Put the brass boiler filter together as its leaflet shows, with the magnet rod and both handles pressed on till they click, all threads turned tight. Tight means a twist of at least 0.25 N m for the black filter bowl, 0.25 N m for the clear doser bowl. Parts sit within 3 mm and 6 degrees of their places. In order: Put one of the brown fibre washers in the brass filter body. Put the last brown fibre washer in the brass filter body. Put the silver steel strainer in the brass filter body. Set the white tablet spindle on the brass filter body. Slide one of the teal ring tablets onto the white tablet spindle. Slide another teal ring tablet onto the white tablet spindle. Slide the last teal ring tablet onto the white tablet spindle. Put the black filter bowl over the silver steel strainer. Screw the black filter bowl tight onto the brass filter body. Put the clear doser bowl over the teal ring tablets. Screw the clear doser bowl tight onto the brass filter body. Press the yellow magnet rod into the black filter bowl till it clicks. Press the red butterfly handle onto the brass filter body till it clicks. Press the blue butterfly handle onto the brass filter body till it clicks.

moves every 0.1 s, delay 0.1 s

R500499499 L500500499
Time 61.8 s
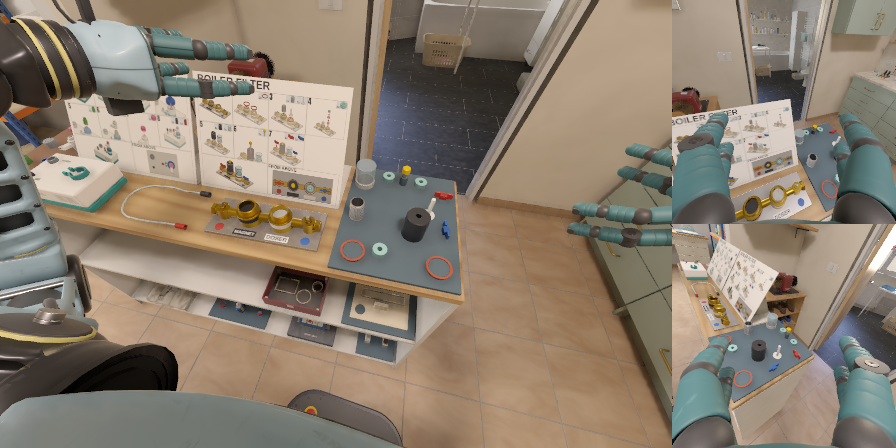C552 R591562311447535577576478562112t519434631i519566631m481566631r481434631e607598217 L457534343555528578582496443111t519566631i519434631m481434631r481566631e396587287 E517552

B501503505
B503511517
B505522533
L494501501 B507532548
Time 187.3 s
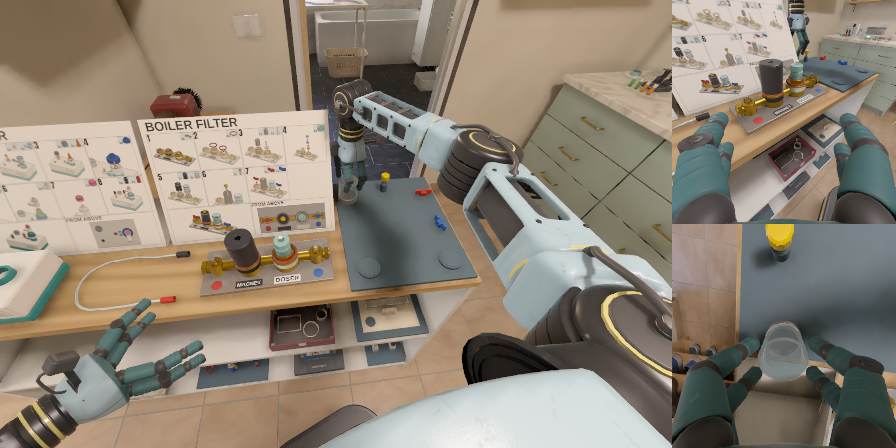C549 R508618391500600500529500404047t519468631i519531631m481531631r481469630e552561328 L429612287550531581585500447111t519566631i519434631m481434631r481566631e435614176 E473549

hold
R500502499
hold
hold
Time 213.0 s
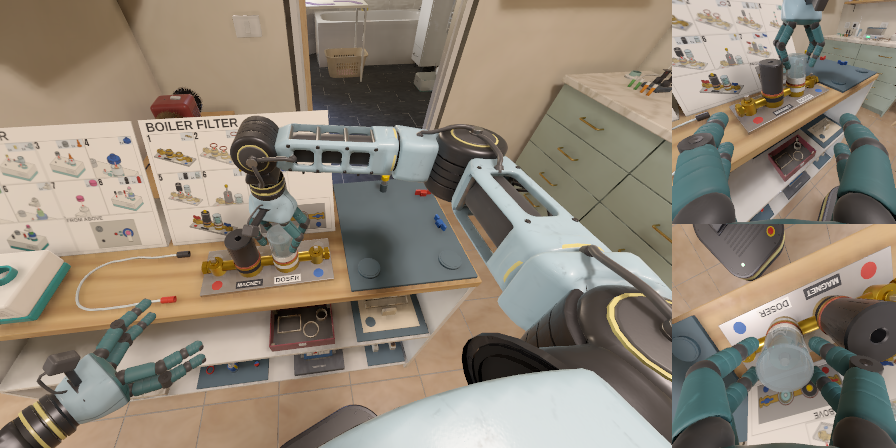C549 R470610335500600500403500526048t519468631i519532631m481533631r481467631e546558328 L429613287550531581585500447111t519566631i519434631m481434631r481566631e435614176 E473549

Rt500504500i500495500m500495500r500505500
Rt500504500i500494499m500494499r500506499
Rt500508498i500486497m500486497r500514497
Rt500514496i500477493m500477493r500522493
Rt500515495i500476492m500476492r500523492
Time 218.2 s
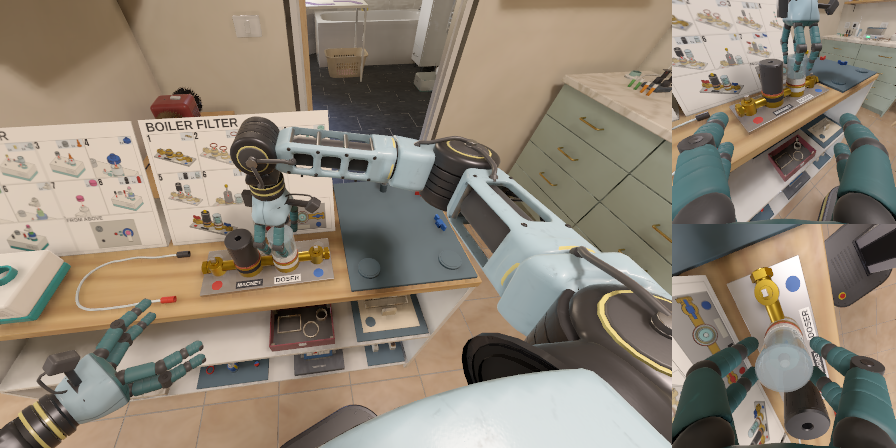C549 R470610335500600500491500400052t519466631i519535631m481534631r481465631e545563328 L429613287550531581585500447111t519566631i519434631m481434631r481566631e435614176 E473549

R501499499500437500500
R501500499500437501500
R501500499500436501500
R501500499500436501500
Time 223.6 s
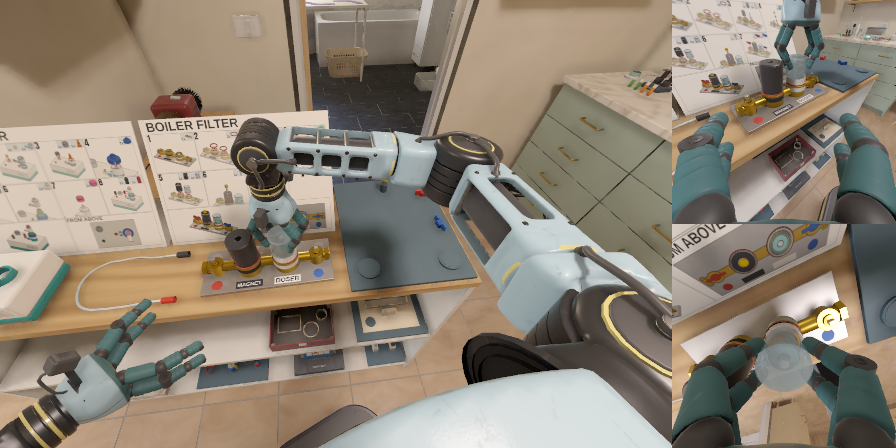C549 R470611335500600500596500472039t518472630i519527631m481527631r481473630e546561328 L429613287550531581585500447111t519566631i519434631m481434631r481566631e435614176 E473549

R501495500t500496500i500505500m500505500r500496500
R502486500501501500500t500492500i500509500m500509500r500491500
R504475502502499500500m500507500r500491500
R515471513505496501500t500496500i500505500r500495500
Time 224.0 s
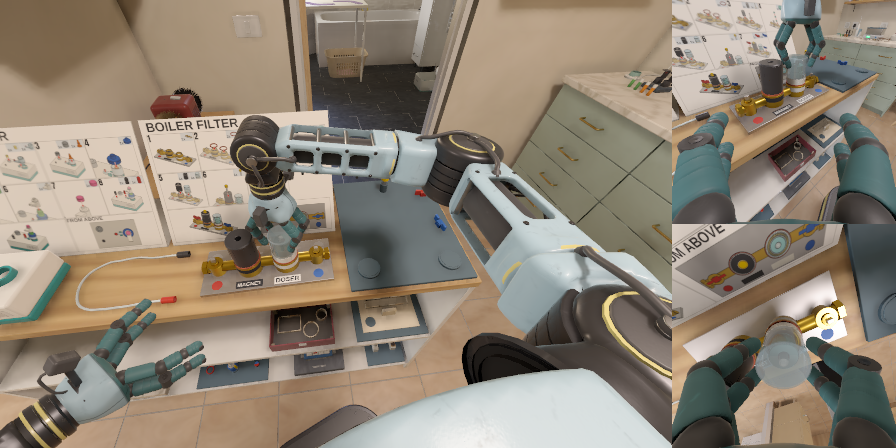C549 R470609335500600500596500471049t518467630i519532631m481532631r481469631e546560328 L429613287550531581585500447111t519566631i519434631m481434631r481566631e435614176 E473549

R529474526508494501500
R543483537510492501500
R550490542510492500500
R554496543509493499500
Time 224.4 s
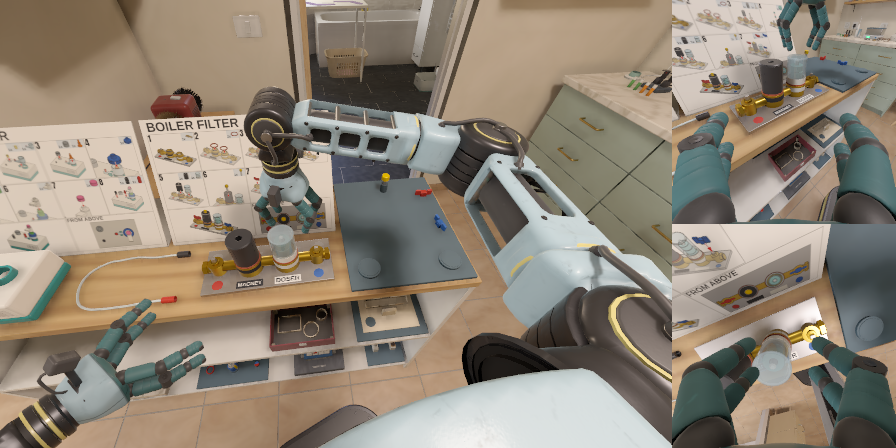C549 R480600345498600509598504478057t518463630i519537631m481536631r481464631e558556328 L429613287550531581585500447111t519566631i519434631m481434631r481566631e435614176 E473549

R554498543509493499500
R554500544509494499500
R553501545509494499500
R552502546509494499500
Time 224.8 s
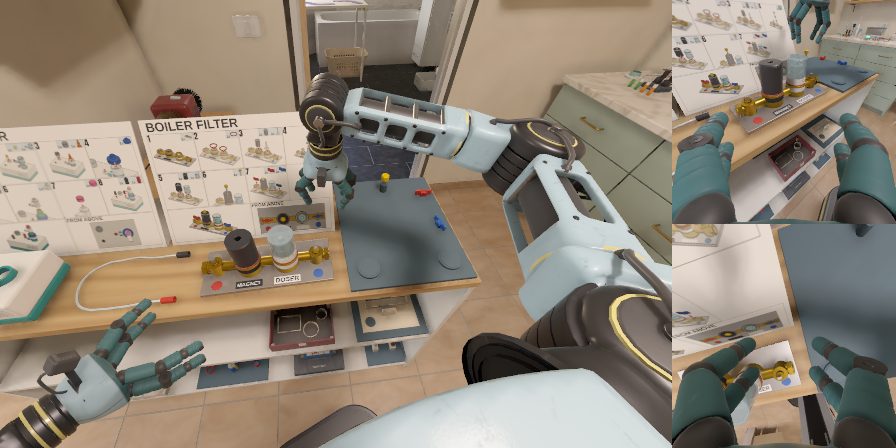C549 R496599358498598518599505486057t518463630i519537631m481536631r481464631e570556326 L429613287550531581585500447111t519566631i519434631m481434631r481566631e435614176 E473549

R551503546509494499500
R549505548509493499500
R547506549509493498500
R544508551509493498500
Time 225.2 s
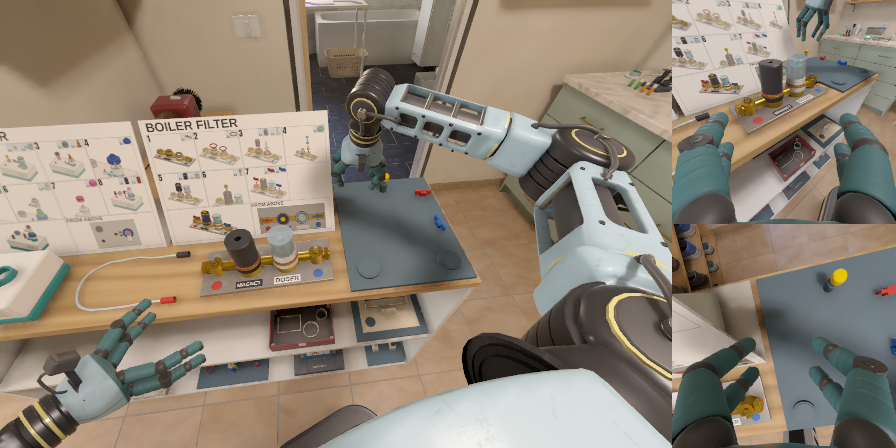C549 R514601375497596528600505494057t518463630i519537631m481536631r481464631e581556321 L429613287550531581585500447111t519566631i519434631m481434631r481566631e435614176 E473549

R541510550510494498500
R537511547510494498500
R531512541510494498500
R524513533509494498500
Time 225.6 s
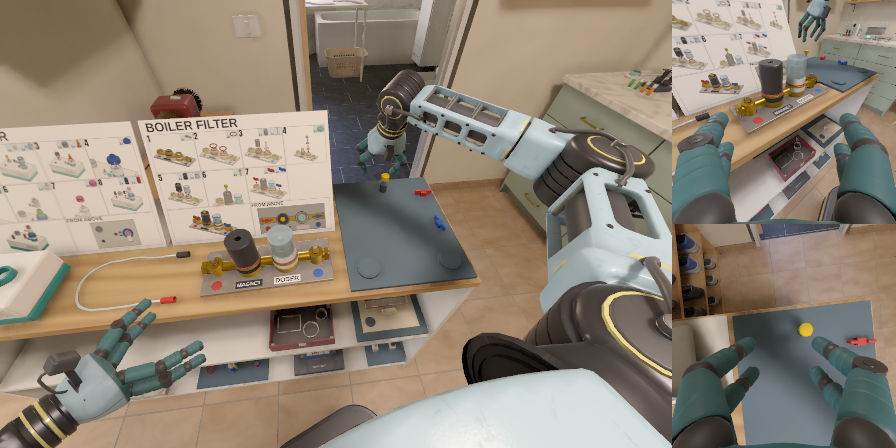C549 R530604395496592538600503504057t518463630i519537631m481536631r481464631e585557318 L429613287550531581585500447111t519566631i519434631m481434631r481566631e435614176 E473549

R516514524509495499500
R509512514507497499500
R503510505
R500506501
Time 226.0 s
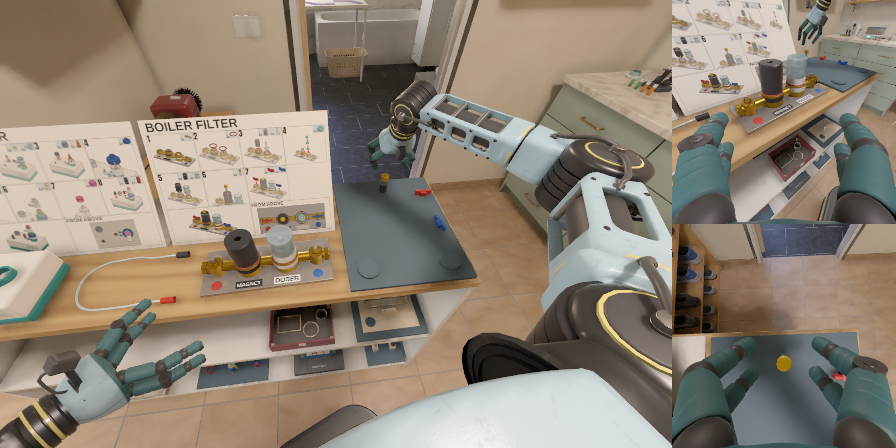C549 R536609403495589545600501509057t518463630i519537631m481536631r481464631e586559318 L429613287550531581585500447111t519566631i519434631m481434631r481566631e435614176 E473549

hold
hold
hold
hold
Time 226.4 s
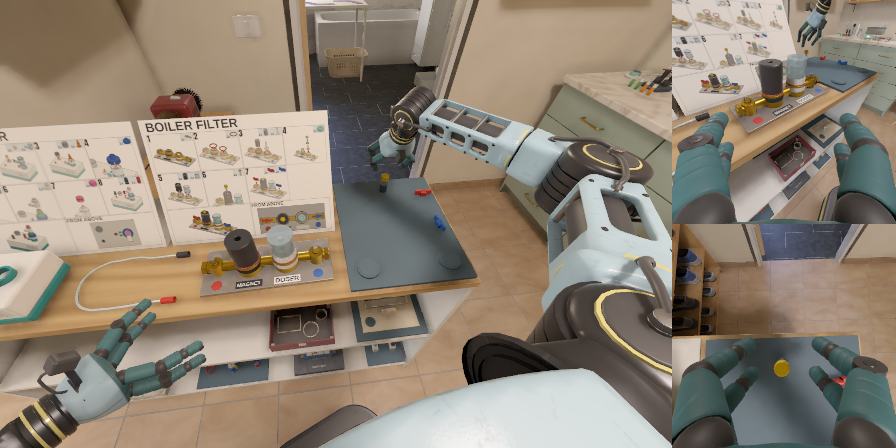C549 R536610404495588547600500509057t518463630i519537631m481536631r481464631e586559318 L429613287550531581585500447111t519566631i519434631m481434631r481566631e435614176 E473549

hold
R499499498
R498499498
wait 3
R499505499500499500500t500506500i500494500m500494500r500506500
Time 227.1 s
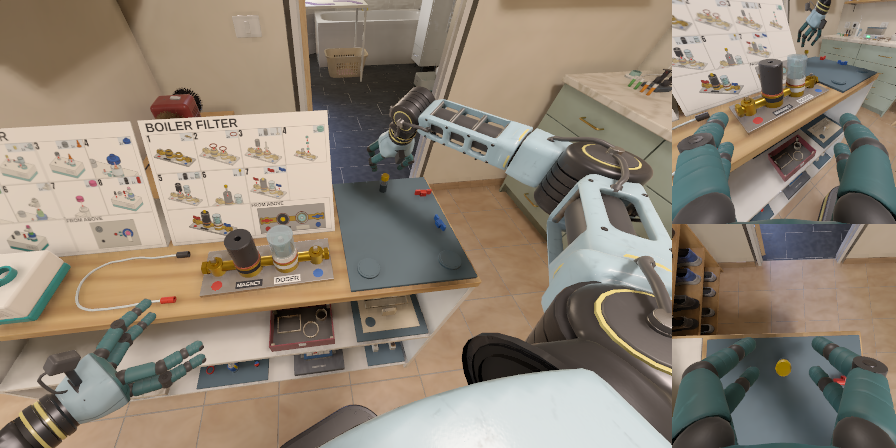C549 R535610404495588547600500509057t518463630i519537631m481536631r481464631e586559318 L429613287550531581585500447111t519566631i519434631m481434631r481566631e435614176 E473549

R498511500t500512500i500488500m500488500r500512500e498500501
R498516500t500512500i500488500m500488500r500512500
R499515500t500502500i500497500m500497500r500503500
R499512499t500506499i500489498m500489498r500511498
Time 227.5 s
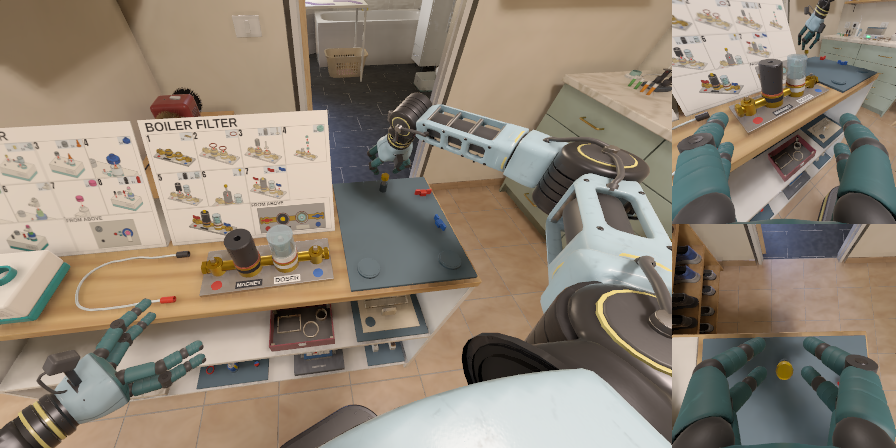C549 R535615404495588547599500510036t518474631i519526631m481526631r481474631e585560318 L429613287550531581585500447111t519566631i519434631m481434631r481566631e435614176 E473549

R500508499t500502500i500497500m500497500r500503500
R500504499t500508498i500488497m500488497r500512497
Rt500501500i500497500m500497500r500502500
Rt500507499i500489497m500489497r500511497
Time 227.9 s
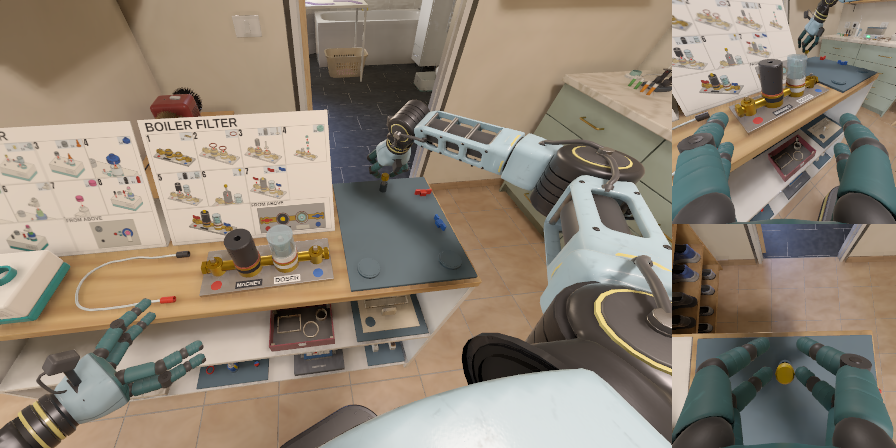C549 R535617404495588547599500510022t518480629i519518629m481518629r481482629e585560318 L429612287550531581585500447111t519566631i519434631m481434631r481566631e435614176 E473549

Rt500497502i500505502m500506502r500494502
Rm500507502r500493502
Rt500502501i500500502m500504502r500495502
Ri500497501r500499501
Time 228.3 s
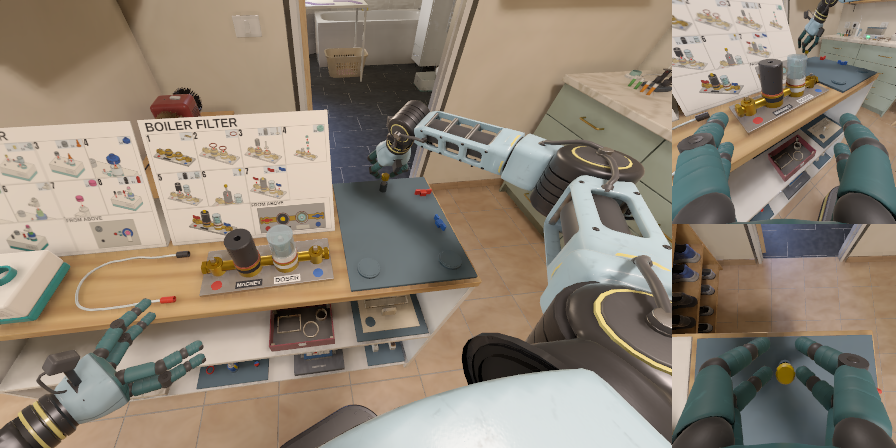C549 R535617404495588547599500510026t518478631i519520631m481522631r481478631e585560318 L429613287550531581585500447111t519566631i519434631m481434631r481566631e435614176 E473549

Rt500505500i500496500
Rt500503499i500495498m500493498r500507498
Rt500512495i500481492m500478492r500522492
Rt500501500i500500501m500495500r500505500
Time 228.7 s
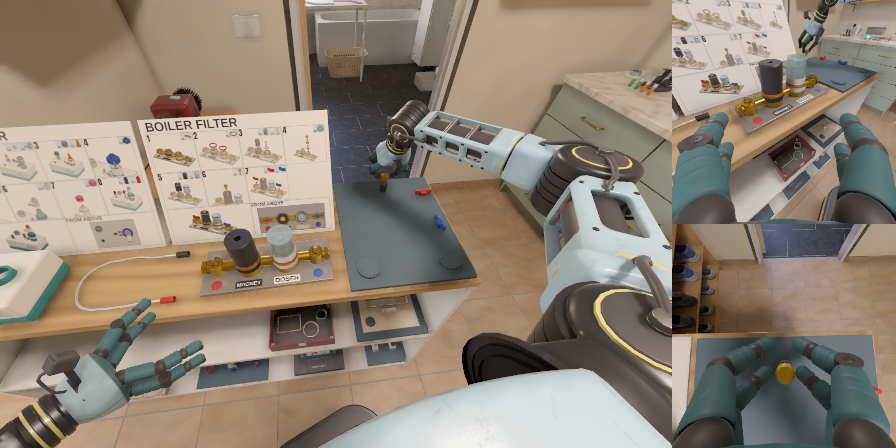C549 R535617404495588547599500510014t518484630i519514630m481519631r481481631e585560318 L429612287550531581585500447111t519566631i519434631m481434631r481566631e435614176 E473549

Rt500502499i500496499m500493498r500507498
Rt500509496i500487493m500479490r500521490
R499498498t500497502i500506502m500498500r500502501
R499489498t500494503
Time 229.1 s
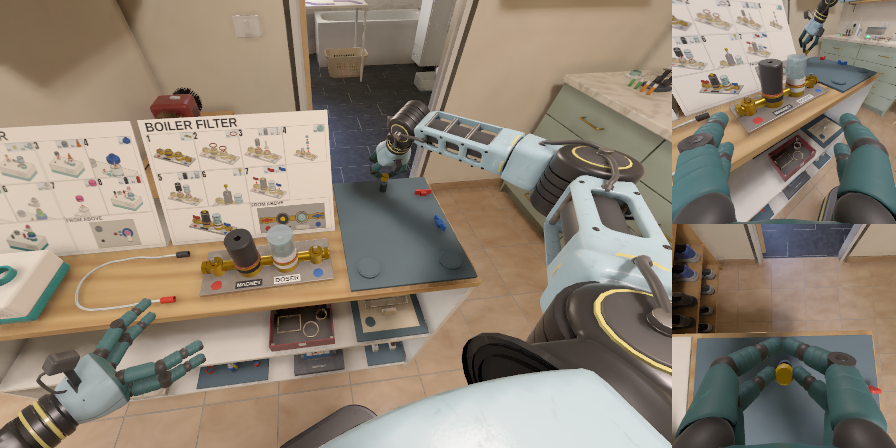C549 R535617404495588547599500510000t518491628i519505627m481516630r481483630e585560318 L429612287550531581585500447111t519566631i519434631m481434631r481566631e435614176 E473549

R499479498500499500500r500502501
R496471494500496500500m500497500
R492469490500493500500r500504499
R486473484499492499500m500496500
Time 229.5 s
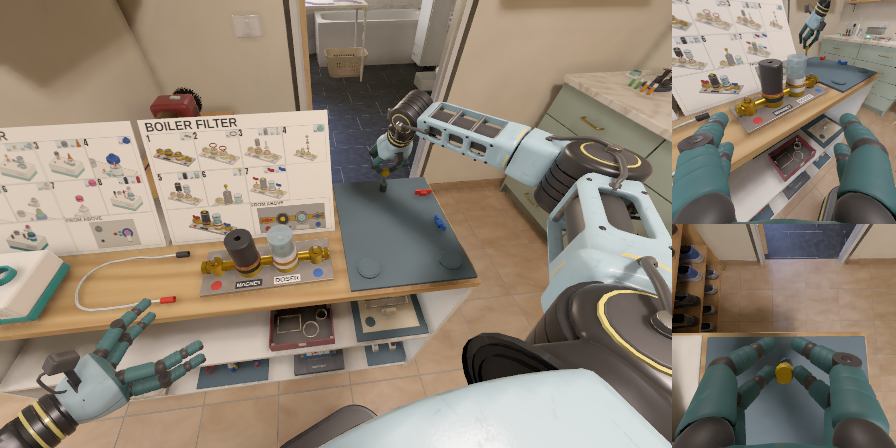C549 R534611403494588546599500513014t518485631i519515631m481518632r481482632e585559318 L429612287550531581585500447111t519566631i519434631m481434631r481566631e435614176 E473549

R482478480499492499500r500504499
R483486481499493499500m500495499r500505499
R487491486499495500500r500505498
R493495492m500495498
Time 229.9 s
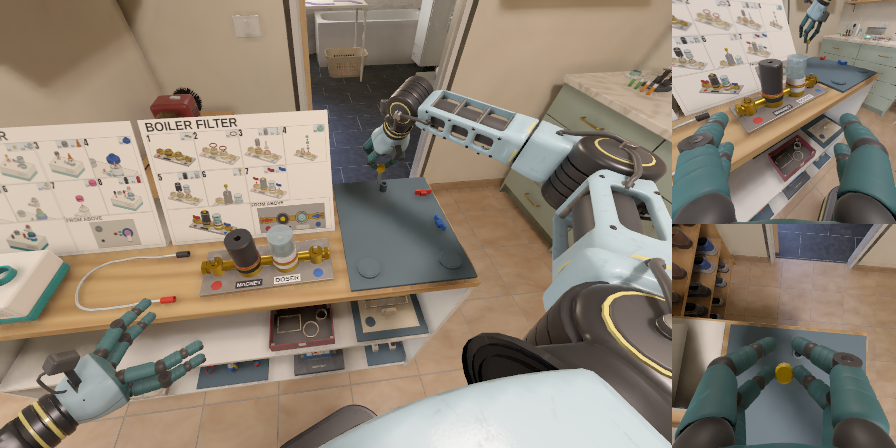C549 R528604397490589545597499522014t518485631i519515631m481517632r481483632e587557317 L429613287550531581585500447111t519566631i519434631m481434631r481566631e435614176 E473549

R497497496r500506498
Rm500494498
Rm500494498r500506498
Rm500494497
R498498497
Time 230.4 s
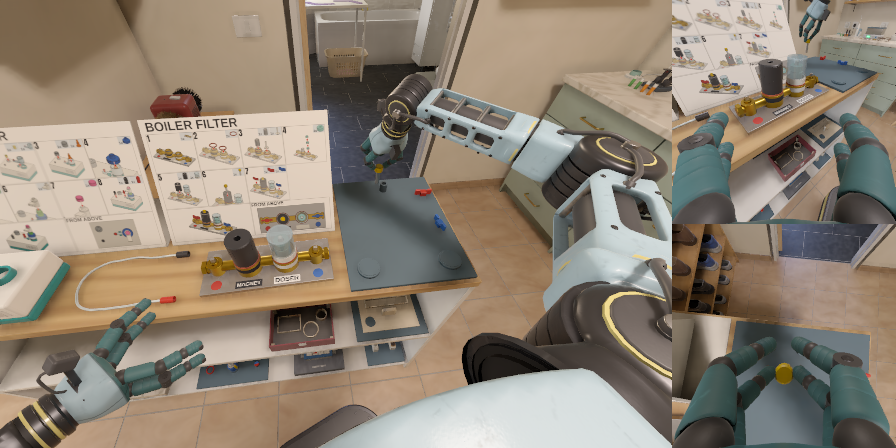C549 R527603396490589544597500523014t518485631i519515631m481517632r481483632e587557317 L429612287550531581585500447111t519566631i519434631m481434631r481566631e435614176 E473549

R490494489500497500500m500493497r500507497
R479488479500494500500
R468483468499491500500
R460481461499489500500r500507498
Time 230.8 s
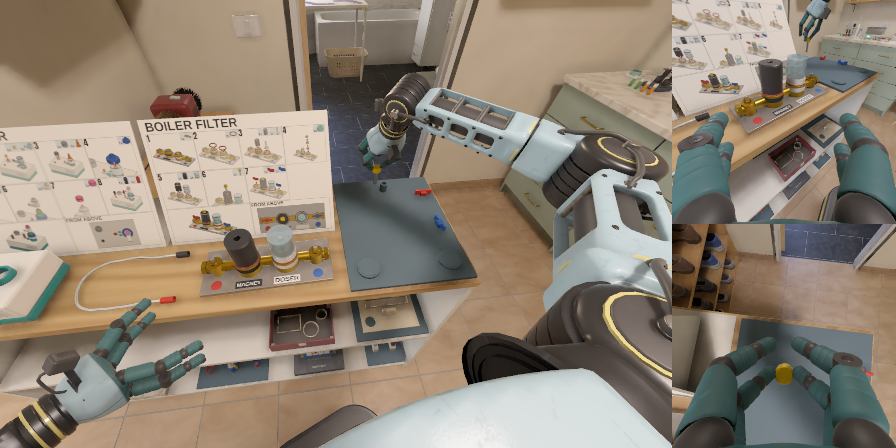C549 R524601393488589544597500526014t518485631i519515631m481517631r481483631e587556317 L429612287550531581585500447111t519566631i519434631m481434631r481566631e435614176 E473549

R454482458499489499500m500492498
R451482457499488499500r500508498e486494509
R449483458499488500500e479493512
R449484459499488500500
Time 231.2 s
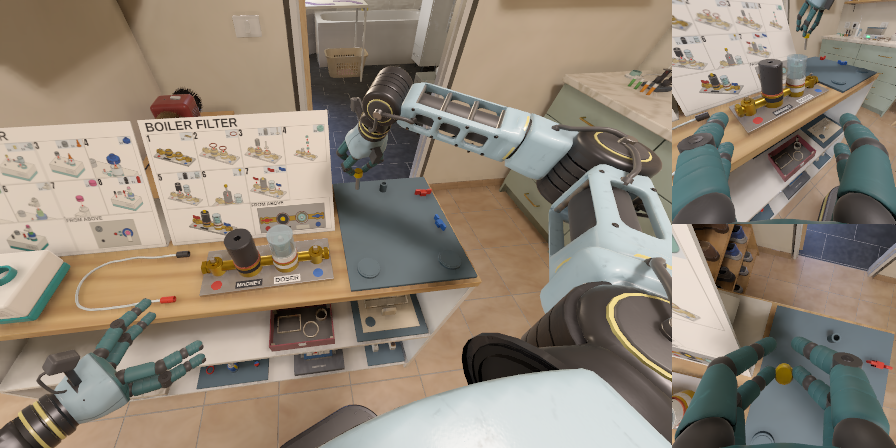C549 R507595378483589541592499540014t518485631i519515631m481517631r481483631e583554320 L429613287550531581585500447111t519566631i519434631m481434631r481566631e435614176 E473549

R448486459499489500500
R447487460499489501500m500491497r500509497
R447488461499488501500
R447489462499488501500
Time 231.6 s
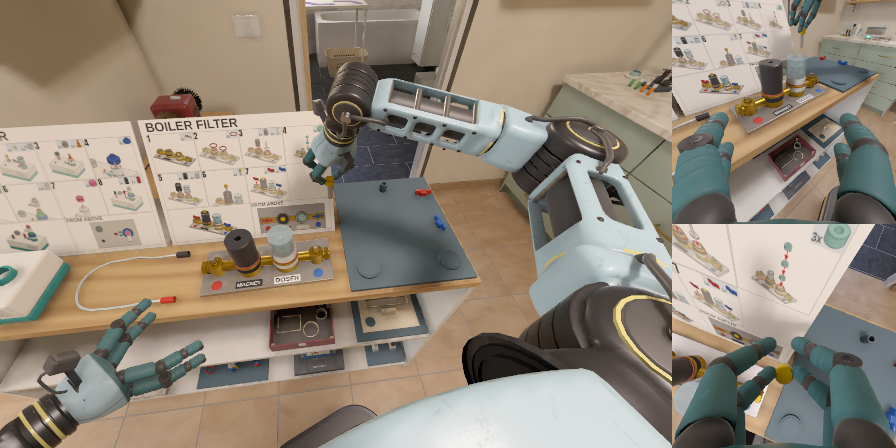C549 R489590364477590538586500552014t518485631i519515631m481517631r481483631e572553325 L429613287550531581585500447111t519566631i519434631m481434631r481566631e435614176 E473549

R447490462500488501500
R446490462500488501500m500490497
R446491462501487501500r500510497
R446492462501487501500m500490496e455492504
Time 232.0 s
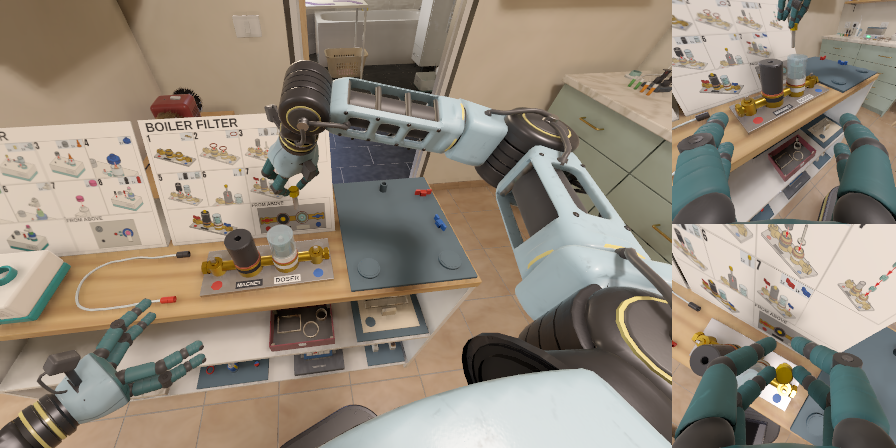C549 R472587353472590534578500562014t518485631i519515631m481517631r481483631e562552327 L429613287550531581585500447111t519566631i519434631m481434631r481566631e435614176 E473549

R448494462501486501500 Le499500501
R452495463501486502500r500510496
R460499468501486502500m500490496
R471503475501488502500r500511496
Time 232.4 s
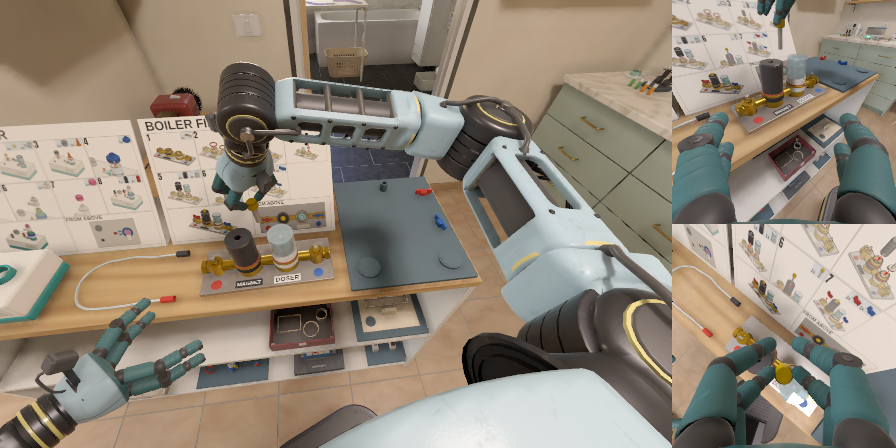C549 R452585339466589530566500575014t518485631i519515631m481516631r481483631e544549328 L429613287550531581585500447111t519566631i519434631m481434631r481566631e435614176 E473549

R483506485501491502500m500489496
R493507493
R499506498r500511496
hold
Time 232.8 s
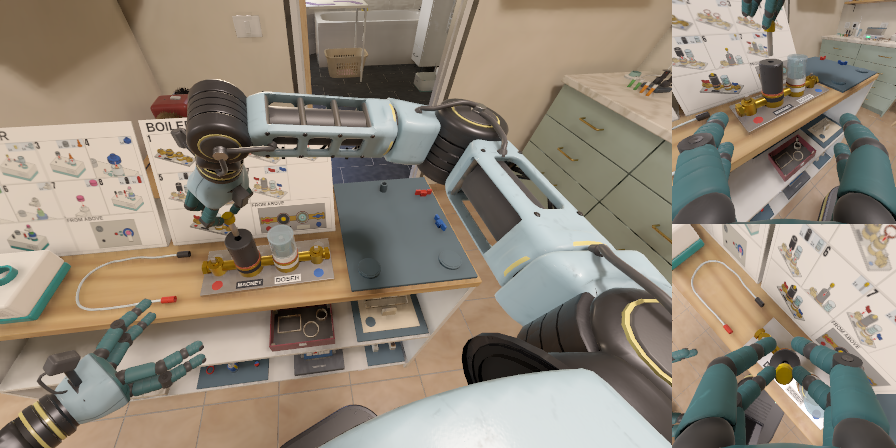C549 R445587334462588527558500581014t518485631i519515631m481516631r481484631e541550328 L429613287550531581585500447111t519566631i519434631m481434631r481566631e435614176 E473549

hold
R501500499r500512496
Rm500488496
hold
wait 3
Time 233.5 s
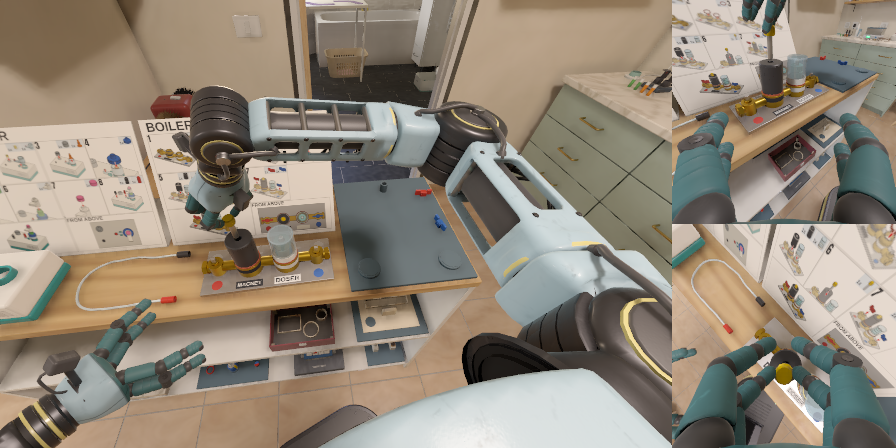C549 R445588334461588527558500581014t518485631i519515631m481516631r481484631e541551328 L429613287550531581585500447111t519566631i519434631m481434631r481566631e435614176 E473549

R502499500
R503499500m500487496r500513495
hold
hold
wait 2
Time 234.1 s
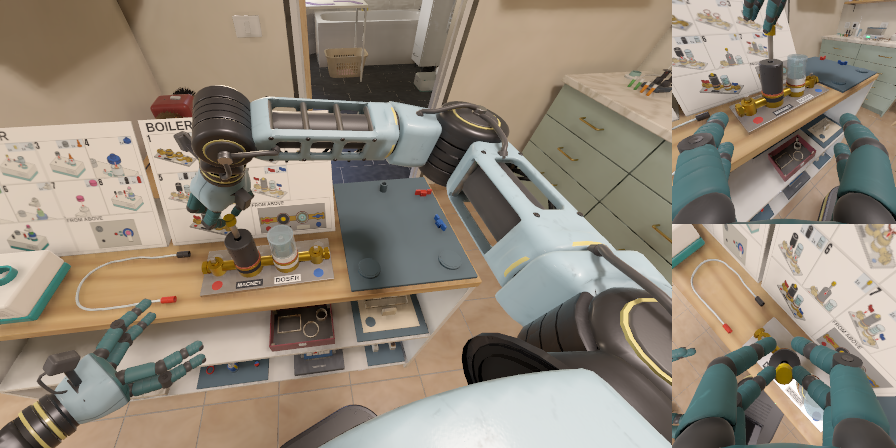C549 R446588334461588527558500581014t518485631i519515631m481516632r481484631e542551328 L429613287550531581585500447111t519566631i519434631m481434631r481566631e435614176 E473549

R500501500499499500500
R500502501497499500500r500514495
R500507501m500486495
R500512501
R501520500
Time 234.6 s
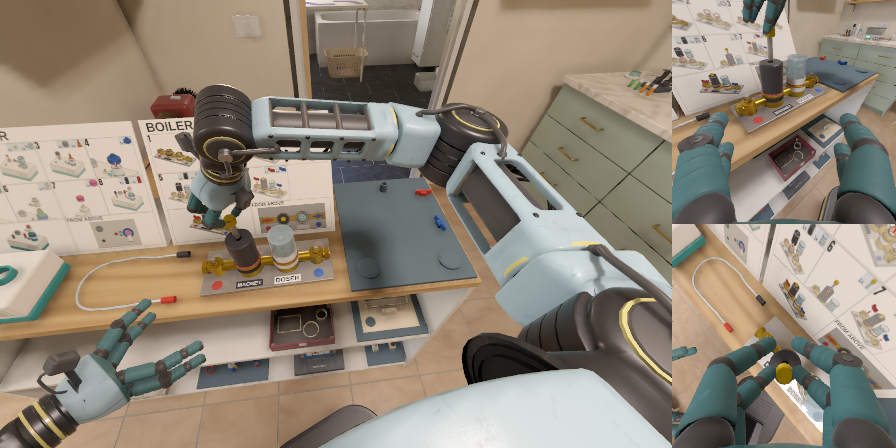C549 R445589334461589525557502582014t518485631i519515631m481516632r481484631e542552328 L429613287550531581585500447111t519566631i519434631m481434631r481566631e435614176 E473549

R501526499
R501524499
R501519499
R501511499r500515495
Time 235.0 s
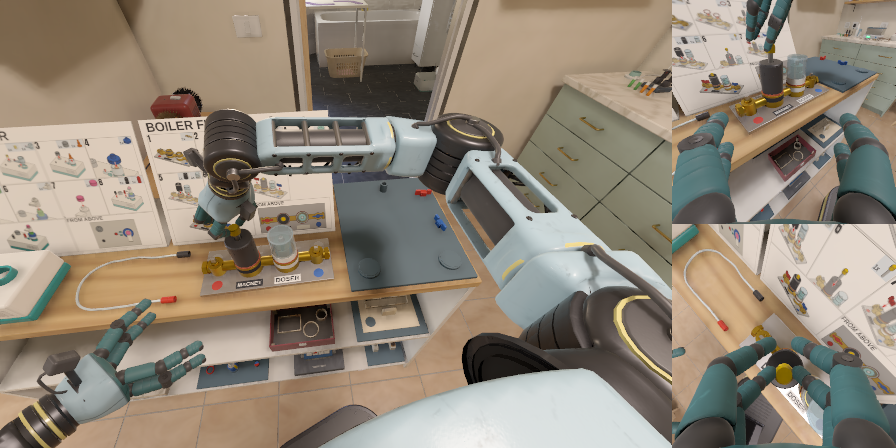C549 R445597335461589525557502582014t518485631i519515631m481516632r481484631e542555328 L429613287550531581585500447111t519566631i519434631m481434631r481566631e435614176 E473549

Rm500485494
hold
hold
R501502499r500515494
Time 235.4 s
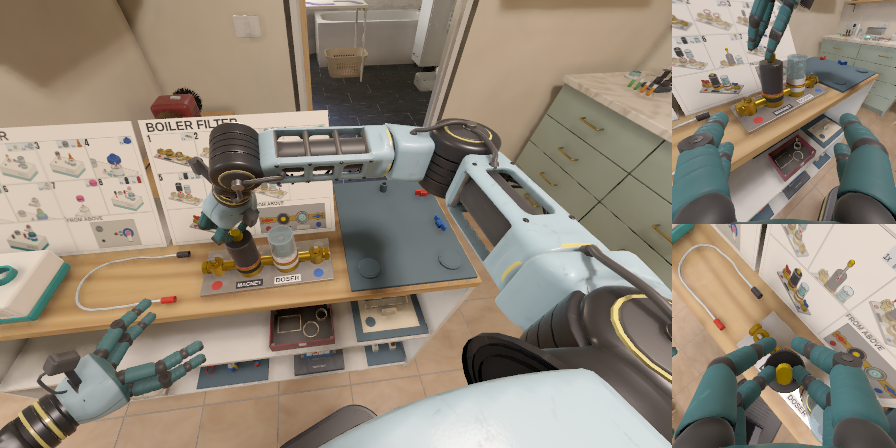C549 R445599334461589525557502582014t518485631i519515631m481516631r481484632e543556328 L429613287550531581585500447111t519566631i519434631m481434631r481566631e435614176 E473549

R501505499
R501508499
R501508499
R501508499
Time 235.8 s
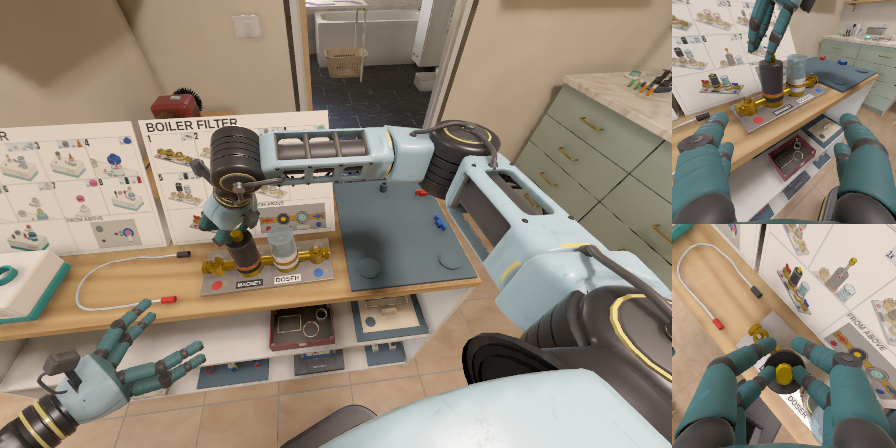C549 R445601335461589525557502582014t518485631i519515631m481516631r481484631e543557329 L429613287550531581585500447111t519566631i519434631m481434631r481566631e435614176 E473549

Rm500484494
R501504499r500515494
R501500499
R501497499
R502495499
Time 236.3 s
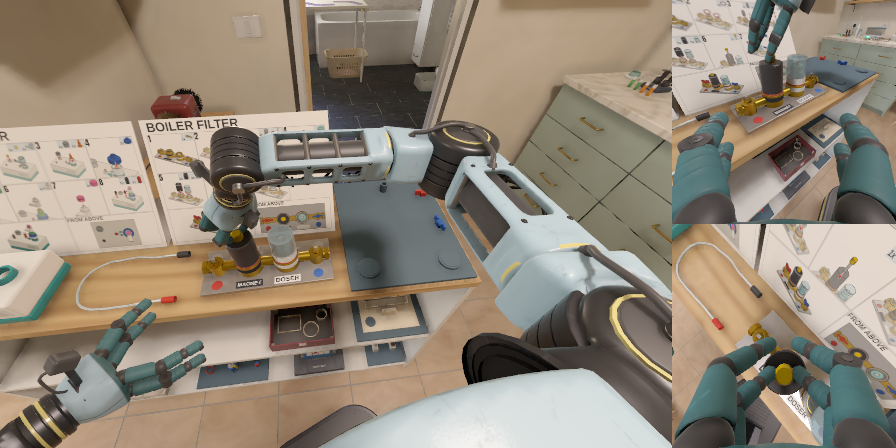C549 R445601335461589525557502582014t518485631i519515631m481516631r481484631e542557329 L429613287550531581585500447111t519566631i519434631m481434631r481566631e435614176 E473549

R502495499
hold
Rm500483494
hold
Rr500516493
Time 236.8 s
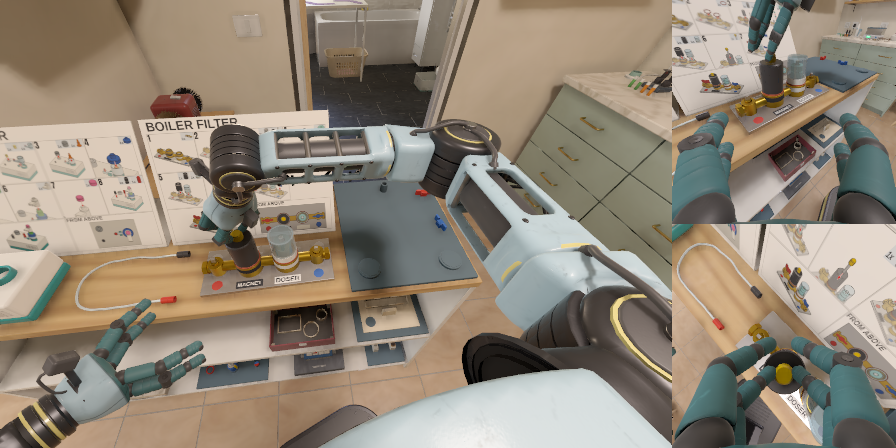C549 R445600334461589525557502582014t518485631i519515631m481516632r481484632e543557328 L429613286550531581585500447111t519566631i519434631m481434631r481566631e435614175 E473549

Rt500494500i500506500m500489494r500511494
Rt500490500i500510500m500495495r500505495
R501498499t500491500m500497495r500504495
Rm500498496r500502496
R502500499m500500498r500500498
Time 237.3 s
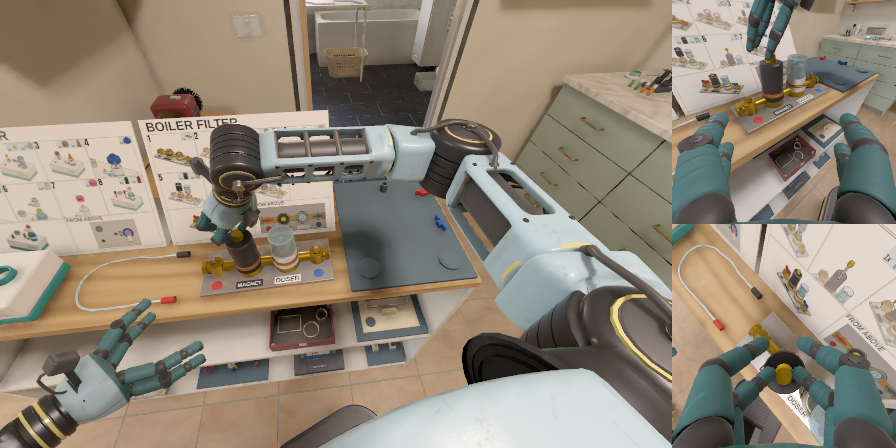C549 R445599334461589525557502582030t518476631i519523631m481516629r481484629e543556328 L429613286550531581585500447111t519566631i519434631m481434631r481566631e436614176 E473549

R506491501500498498500m500502499r500497500
R513482504500496496500m500504500r500496501
R529481513500493493500m500507502r500494502
R545488522500491492500m500507503r500493503
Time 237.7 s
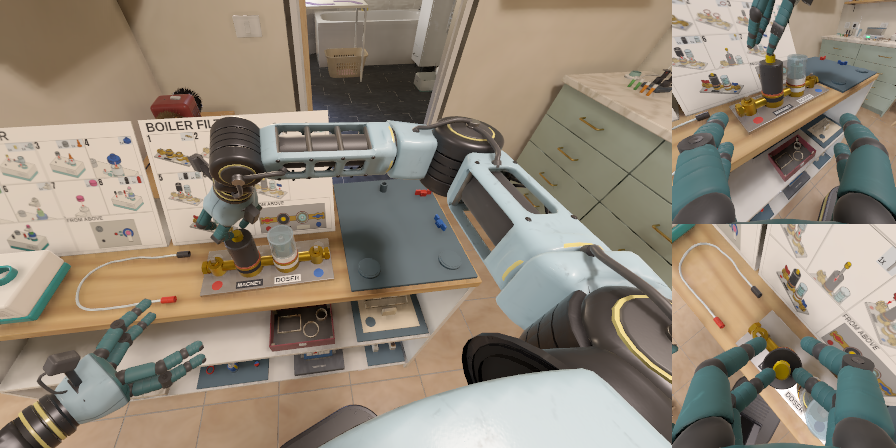C549 R447597335462589524556501583034t518474631i519525631m481518628r481482628e544555328 L429613287550531581585500447111t519566631i519434631m481434631r481566631e435614176 E473549

R557498529499490491500
R562504532499491491500m500503502r500496502
R563509532499491492500m500502501
R562511532499492492500
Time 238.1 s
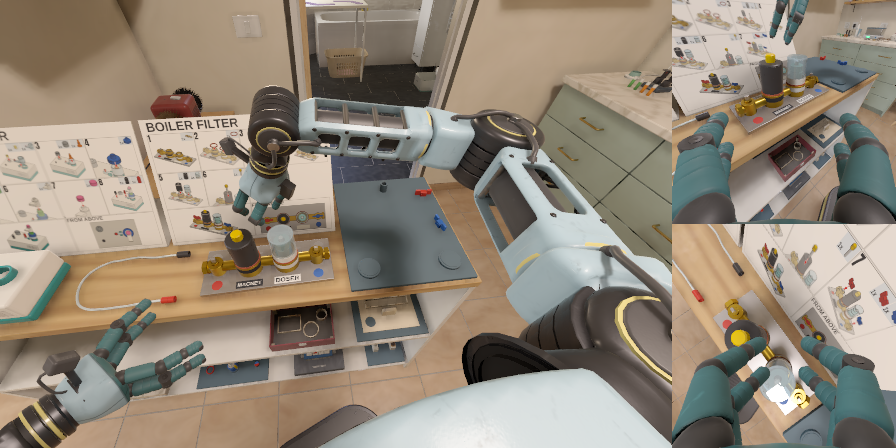C549 R466595345469593519545496589035t518474631i519525631m481525631r481475631e561554328 L429613287550531581585500447111t519566631i519434631m481434631r481566631e435614176 E473549

R562512532499492493500
R562511532499492493500
R562512532499492493500
R562512531499492493500
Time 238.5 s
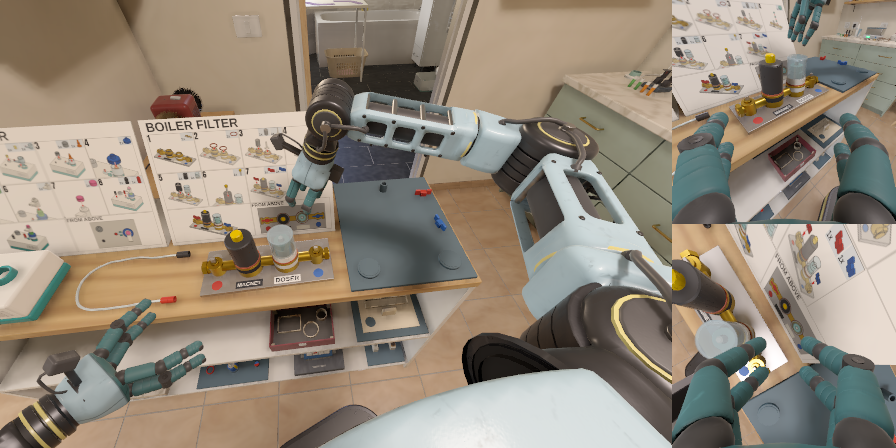C549 R485599355474595516537494593035t518474631i519525631m481525631r481474631e572555325 L429613287550531581585500447111t519566631i519434631m481434631r481566631e435614176 E473549

R561512531499492493500
R561512531499492493500
R561512531499492494500
R561512531499492494500
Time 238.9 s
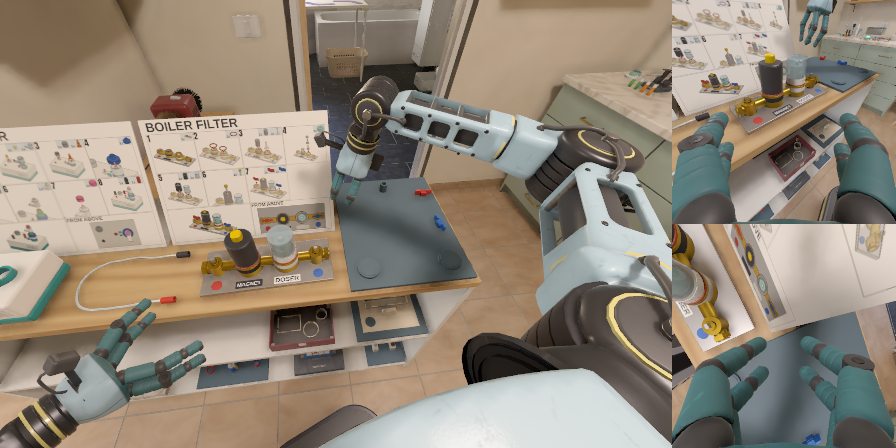C549 R509604367481597511525494597035t518474631i519525631m481525631r481474631e585556319 L429613287550531581585500447111t519566631i519434631m481434631r481566631e435614176 E473549

R561512531499492494500
R561512531499492493500
R560513531498492493500
R560513530498492493500
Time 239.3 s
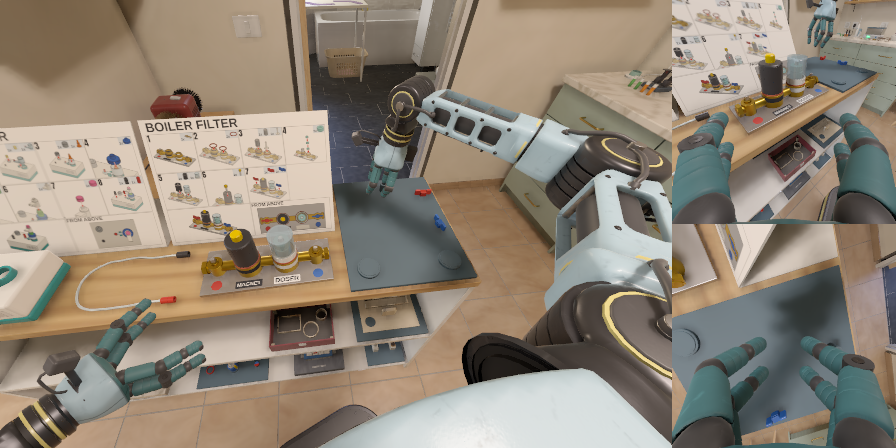C549 R528608377486599508516494598035t518474631i519525631m481525631r481474631e588557316 L429613287550531581585500447111t519566631i519434631m481434631r481566631e435614176 E473549

R559514530498492494500
R558515529499491494500
R553515527499491494500
R546515523498491493500
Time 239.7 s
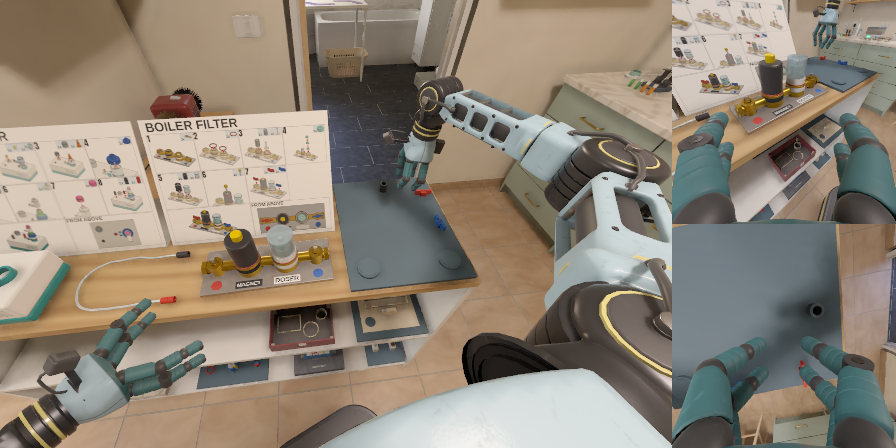C549 R549613388491600504506497600035t518474631i519525631m481525631r481474631e587557317 L429613287550531581585500447111t519566631i519434631m481434631r481566631e435614176 E473549

R535514518498492493500
R525513513498492494500
R514511507
R506509503500497497500
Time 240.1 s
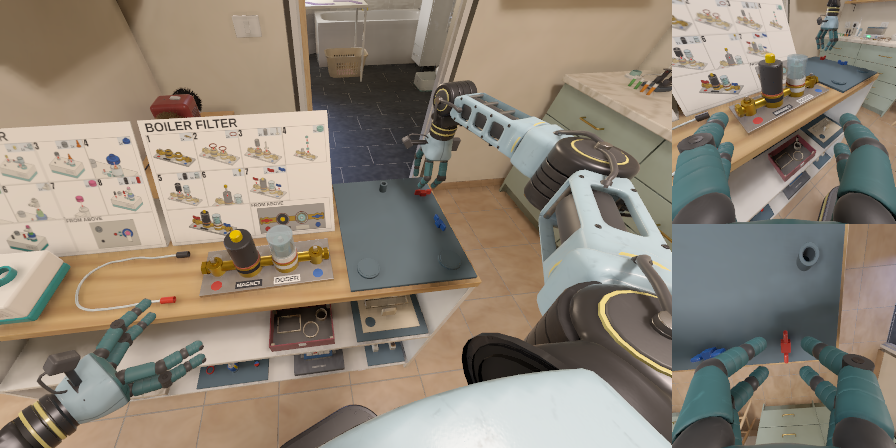C549 R564619395498600500494500600035t518474631i519525631m481525631r481474631e581559320 L429613287550531581585500447111t519566631i519434631m481434631r481566631e435614176 E473549

hold
R499502499
hold
hold
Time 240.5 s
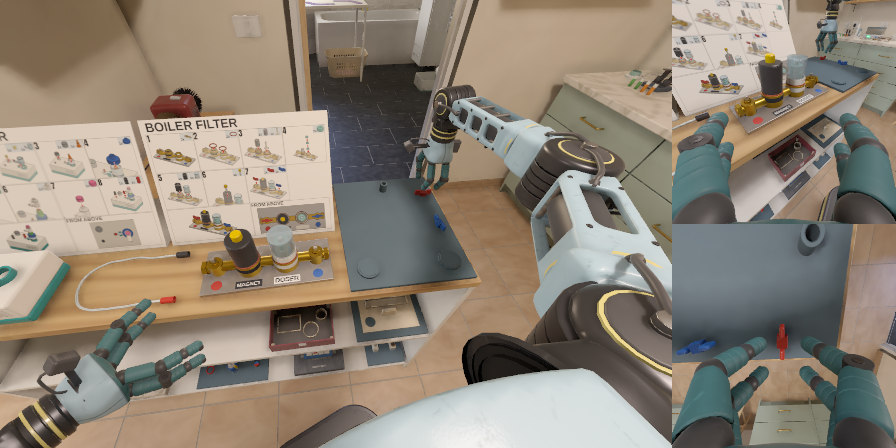C549 R565621396500600500492500600035t518474631i519525631m481525631r481474631e580560321 L429613287550531581585500447111t519566631i519434631m481434631r481566631e435614176 E473549

hold
hold
R499499499
R498499499
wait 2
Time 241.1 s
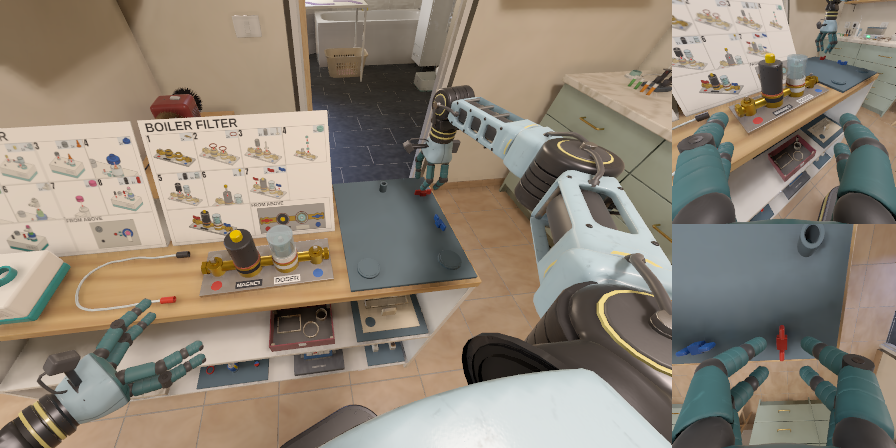C549 R565621396500600500493500600035t518474631i519525631m481525631r481474631e580560321 L429613287550531581585500447111t519566631i519434631m481434631r481566631e435614176 E473549

hold
R499506497t500506500i500495500m500494500r500506500
R498513496t500510500m500490500r500510500
R498519496t500505500i500495500m500495500r500505500
R498519497501500501500t500505500i500495500m500495500r500505500e500503500
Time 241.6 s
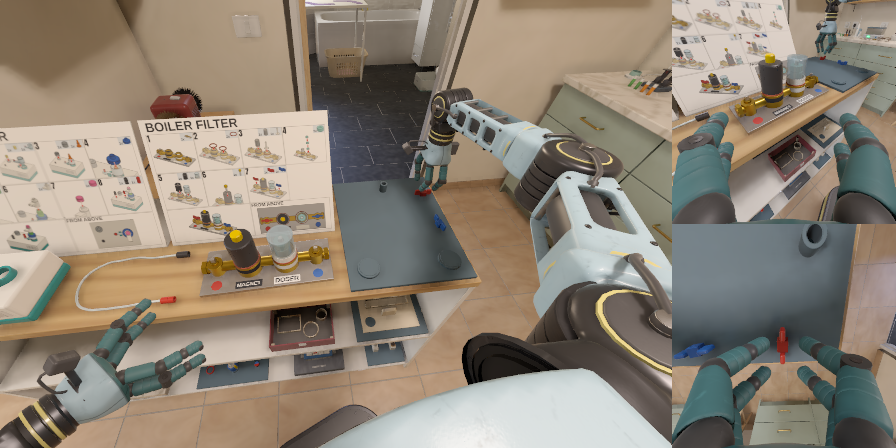C549 R564624395500600500493500600024t518481631i519521631m481519631r481481631e580561321 L429613287550531581585500447111t519566631i519434631m481434631r481566631e435614176 E473549

R499516498i500495500m500497500r500503500
R500510499t500503499i500496499m500495499r500505499
R500505499t500511495i500484493m500483493r500517493
Rt500504499i500494498m500494498r500507498
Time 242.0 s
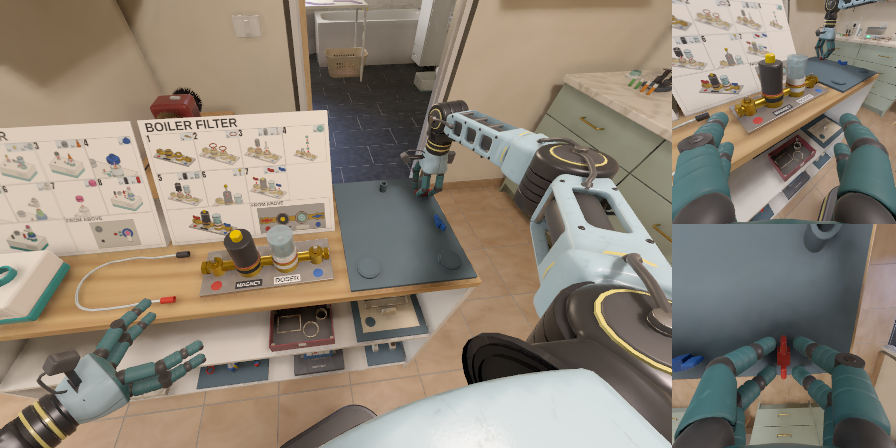C549 R564629395500600500493500600014t518485630i519516630m481515630r481485631e579562321 L429613287550531581585500447111t519566631i519434631m481434631r481566631e435614176 E473549

Rt500508497i500487495m500488495r500512495
Rt500494503i500506504m500507503r500494503
Rt500493503i500508504m500508503r500492503
Rt500493503i500508504m500508503r500492503
